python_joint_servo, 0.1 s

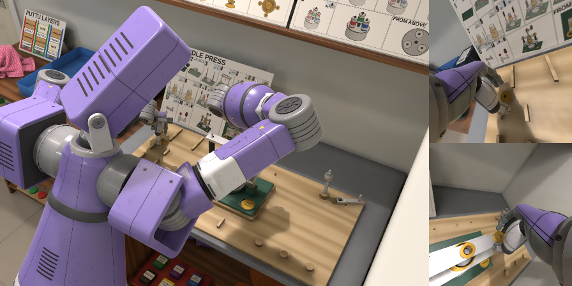R joints 138 36 -123 116 73 -87 126, 489 -179 229, -1 0 -100, 66 -75 -1, 31, tips 14 23 124, 24 70 125, 6 69 125, -10 41 63. L joints 98 47 -105 96 37 -64 95, 560 236 48, 0 0 -100, -91 -41 0, 54, tips 15 -12 125, 23 -81 126, 7 -81 126, -10 -41 66. Torso joints 473. Base. Camera -414 -585 1100, 65 39 -65, 52 -85 1
right.servo_j([2.416, 0.620, -2.147, 2.019, 1.276, -1.525, 2.204])
right.gripper.move(0.031)
right.move_thumb(0.014, 0.023, 0.124)
right.move_index(0.024, 0.070, 0.125)
right.move_middle(0.006, 0.069, 0.125)
right.move_ring(-0.010, 0.041, 0.063)
left.servo_j([1.704, 0.816, -1.827, 1.676, 0.642, -1.118, 1.650])
left.gripper.move(0.054)
left.move_thumb(0.015, -0.012, 0.125)
left.move_index(0.023, -0.081, 0.126)
left.move_middle(0.007, -0.081, 0.126)
left.move_ring(-0.010, -0.041, 0.066)
torso.move(0.473)
base.move(0.000, 0.000, 0.000)

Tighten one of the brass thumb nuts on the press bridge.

right.servo_j([2.416, 0.623, -2.147, 2.020, 1.276, -1.526, 2.205])
right.gripper.move(0.024)
right.move_thumb(0.015, 0.028, 0.124)
right.move_index(0.023, 0.066, 0.125)
right.move_middle(0.006, 0.065, 0.126)
right.move_ring(-0.010, 0.040, 0.066)
